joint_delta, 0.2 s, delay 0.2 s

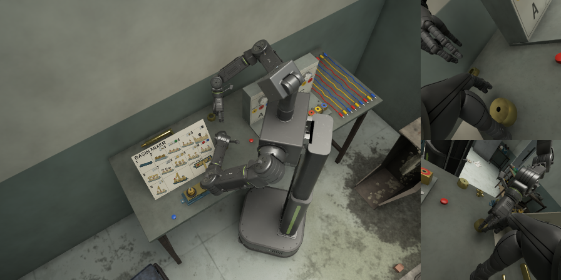R joints 68 65 -101 93 121 -56 -96, 405 -277 140, 0 0 -100, -27 96 0, 81, tips 12 -7 104, 20 86 105, 5 86 105, -9 34 55, -18 33 50. L joints 49 8 -99 87 32 -42 28, 360 -146 56, 0 0 -100, -37 93 1, 81, tips 12 8 104, 20 -86 105, 5 -86 105, -8 -34 56, -18 -33 50. Torso joints 921. Base. Camera 57 791 1692, 20 -49 -85, -96 -26 -8

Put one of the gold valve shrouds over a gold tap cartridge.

R500500500499501500499499t500500500i500500500m500500500r500500500l501500500 L496496499484500514494500t500500500i500501500m500499500l500500500 B500500500
